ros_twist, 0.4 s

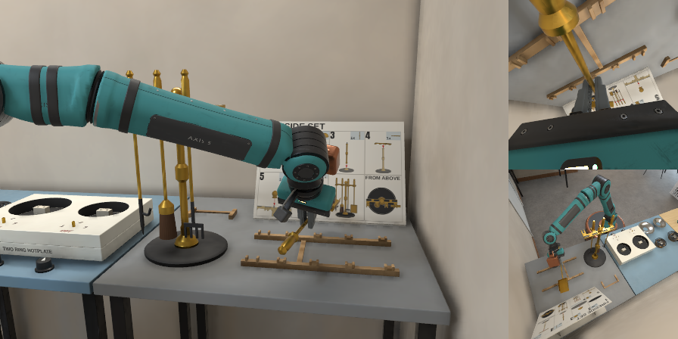R 608 -722 91, 60 8 -80, 10 98 17, 8. Base. Camera -295 -881 425, 93 29 -23, 29 -96 -2

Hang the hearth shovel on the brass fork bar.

twist: {linear: {x: -0.065, y: 0.108, z: 0.104}, angular: {x: 1.03, y: -0.01, z: -1.17}}
gripper: {position: 0.000}
cmd_vel: {linear: {x: 0.000, y: 0.000}, angular: {z: 0.000}}
